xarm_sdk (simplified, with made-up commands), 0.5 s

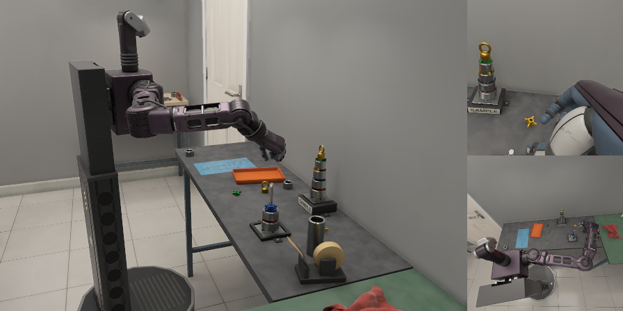R 310 -582 1069, 24 36 -90, 83 -56 0, 15, tips 13 20 104, 12 59 105, 6 36 62, -8 34 55, -18 33 50. Base. Camera -327 -1505 1478, 45 83 -34, 88 -48 1
arm.set_servo_cartesian([310.1, -581.8, 1068.9, -179.7, -25.2, 55.7])
arm.set_gripper_position(154)
arm.move_thumb(13.0, 20.3, 104.1)
arm.move_index(12.5, 58.9, 105.5)
arm.move_middle(5.6, 36.1, 61.6)
arm.move_ring(-8.5, 34.2, 55.0)
arm.move_little(-17.7, 33.3, 49.9)
base.move(0.0, 0.0, 0.0)

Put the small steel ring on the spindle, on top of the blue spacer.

arm.set_servo_cartesian([327.1, -526.5, 1063.9, -179.8, -25.0, 62.8])
arm.set_gripper_position(385)
arm.move_thumb(12.9, 5.3, 104.7)
arm.move_index(12.5, 73.9, 105.5)
arm.move_middle(5.6, 36.5, 61.5)
arm.move_little(-17.4, 33.4, 50.1)
base.move(-0.1, -0.2, 0.0)
